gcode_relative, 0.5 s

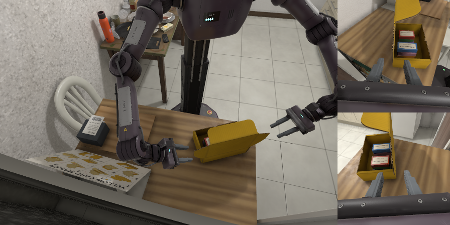R 545 -216 181, -4 82 -57, 100 5 0, 43. L 523 187 188, 7 -83 -55, -100 -4 -7, 42. Base. Camera 804 -309 906, -55 6 -83, 18 98 -5

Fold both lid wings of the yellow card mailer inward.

T1 G91 G1 X-0.3 Y-0.5 Z0.2
T2 G91 G1 X1.1 Y-0.6 Z-3.1 A0.3 B2.1 C0.0 S41.7
